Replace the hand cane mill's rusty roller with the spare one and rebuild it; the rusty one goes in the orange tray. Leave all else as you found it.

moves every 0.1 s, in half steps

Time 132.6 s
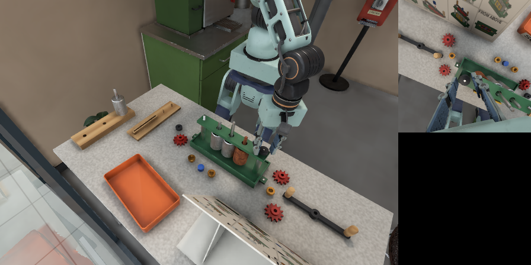C548 R555628349500600500400500497040e525505413

R500502500500508500500
R500500500500546500500
R501500501500588500500
R501500501500608500500
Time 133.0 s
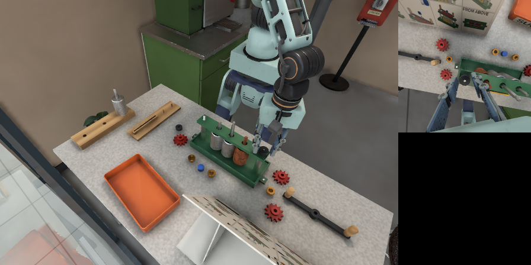C548 R555629349500600500405500531040e528503412

R500500500500610500500
R499500499499610499500
R500500500499610499500
R500500500500612500500
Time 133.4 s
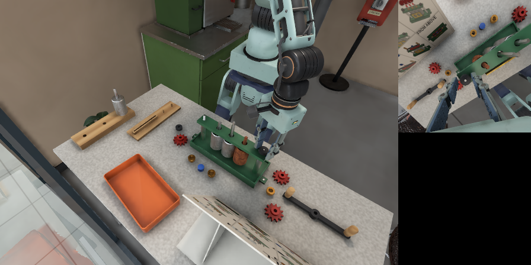C548 R554629349500600500459500591040e537499412

R500500500500610500500
R500500500500610500500
R500500503500610500500
R500500500500610500500
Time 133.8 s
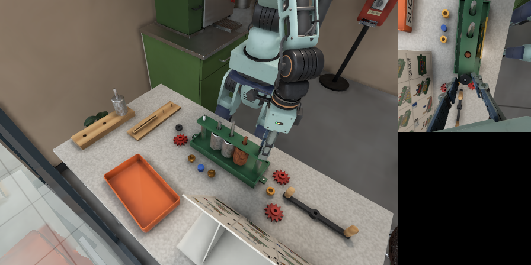C548 R554629349500600500541500591040e545496411

R500502500500610500500
R500500500500610500500
R500500500499610499500
R500500500499610499500
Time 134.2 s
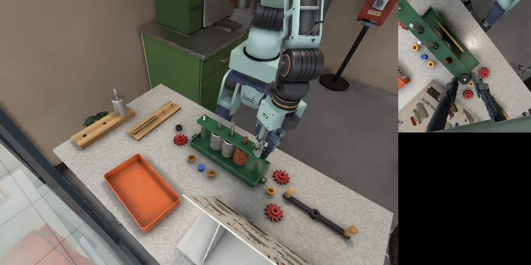C548 R554629349500600500595500531040e552495411

R500502500500610500500
R500500500500610500500
R500500500500610500500
R500500500500610500500
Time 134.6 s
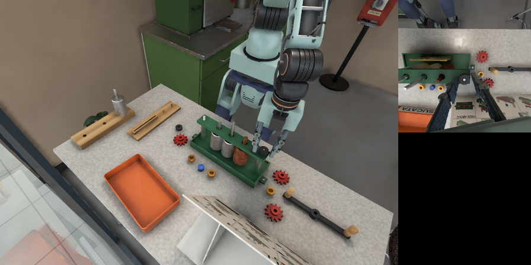C548 R554629350500600500587500450040e559495410

R500500500500610500500
R500500500499610499500
R500500500499610499500
R500502500500610500500
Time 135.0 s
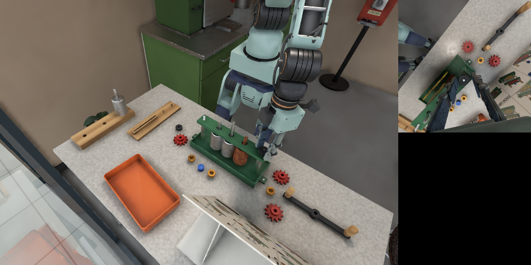C548 R554629349500600500531500405040e565495409

R500502500500610500500
R500500500500610500500
R500500503500610500500
R500502500500610500500
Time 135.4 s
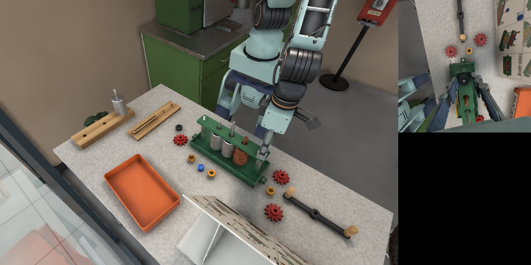C548 R554629350500600500441500419040e572495408

R500502500499602499500
R500500500499564499500
R500500500500522500500
hold
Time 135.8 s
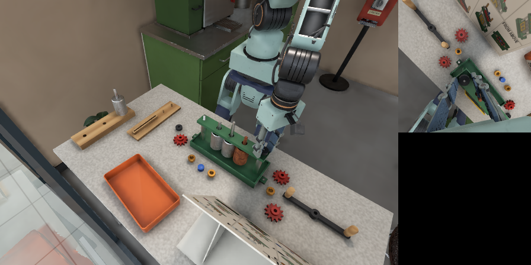C548 R554630350500600500410500457040e576496407

hold
R500500500500500500482
hold
hold
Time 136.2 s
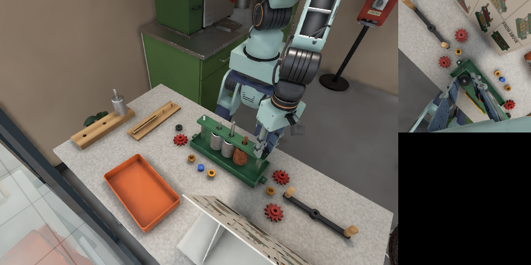C548 R554630349500600500410500457030e576496407

hold
hold
hold
R499500499500492500493
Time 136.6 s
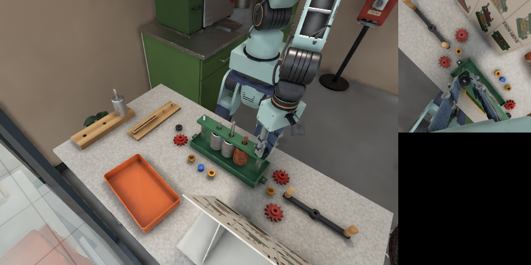C548 R554630350500600500410500457028e576496407

R499500499500454500500
R499500499500412500500
R497500500500392500500
R497500500499388501500
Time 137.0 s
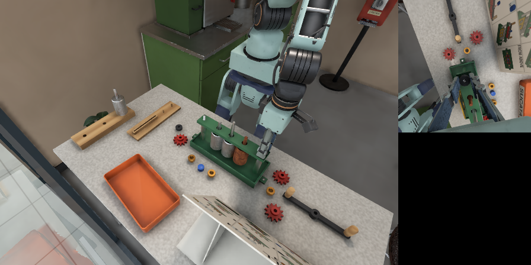C548 R555630350500600500446501416028e571495408

R499500499499388501500
R497500497499388501500
R497500497499388501500
R497500497499388501500
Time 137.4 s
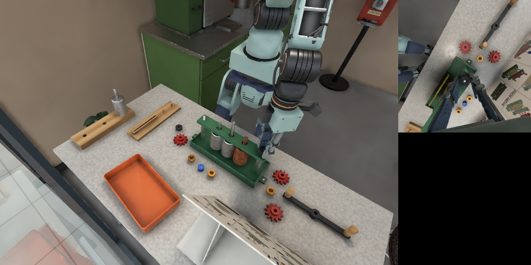C548 R555630350500600501516500401028e565495409

R496500496499388501500
R497500494499388501500
R497500494499388501500
R497500494499388501500
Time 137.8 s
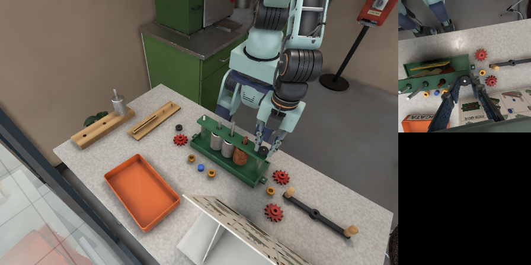C548 R555630350500600501589500455028e558495409

R497500494499388501500
R499500493499388501500
R499500493499388501500
R500500494499388501500
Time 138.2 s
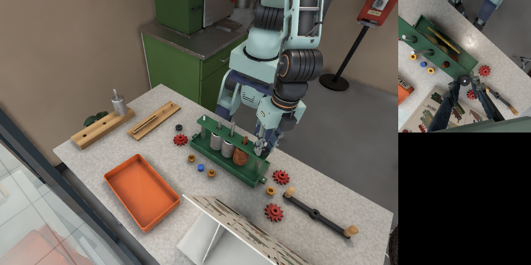C548 R554629350500600501593500536028e552495410

R502500493499388501500
R502500493500388500500
R503500494500388500500
R503500494499390499500
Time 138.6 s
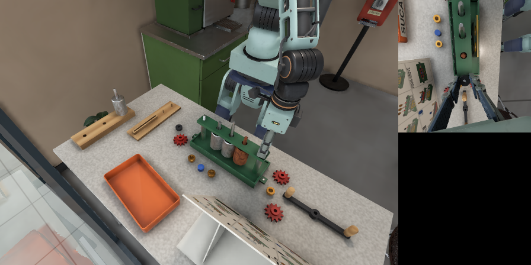C548 R554629350500600501545499589028e545497411

R503500494499388499500
R503498497499388499500
R503496497500388500500
R503496497500388500500
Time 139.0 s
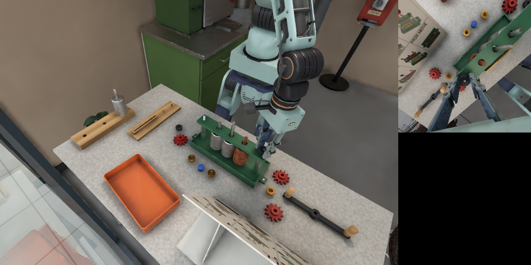C548 R554629350499600500455499589028e537499412

R503494497500386500500
R504494499501388499500
R503494500501390499500
R503494500500398500500
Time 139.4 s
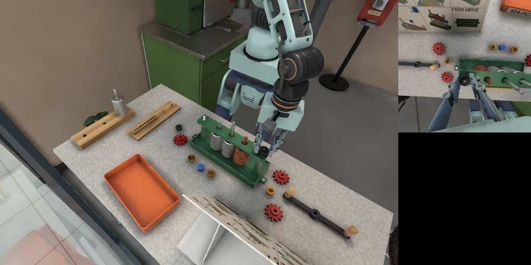C548 R554629349500600500407500536028e528503412

R500496500500434500500
R500500500
hold
hold
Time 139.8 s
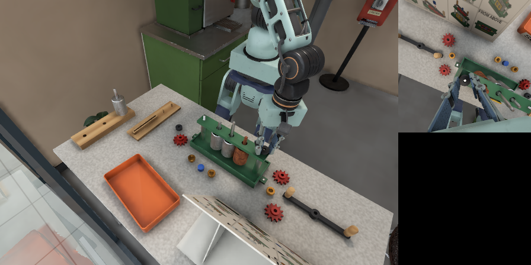C548 R555628349500600500400500497028e525505413

R500482500500500500490
R500464500500506500500
R499460499500538500500
R496466493500572500500
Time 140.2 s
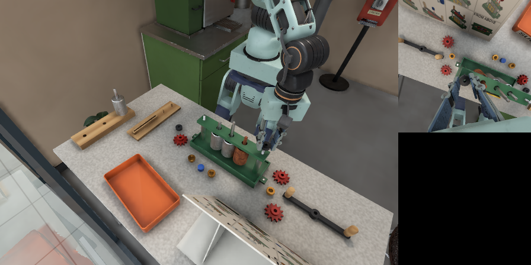C548 R554622349500600500400500509028e527501416

R492476485500592500500
R488486481500602500500
R486496478500604500500
R484506474500606500500
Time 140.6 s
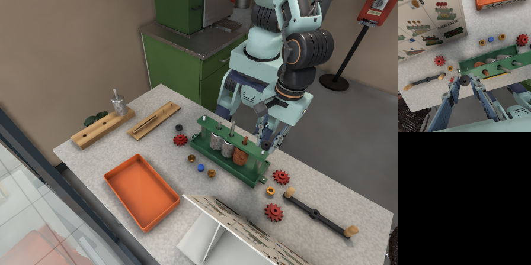C548 R553619346500600500426500567028e534498415

R480514469500606500500
R479520468499606501500
R479528468497606500500
R481534466497606500500
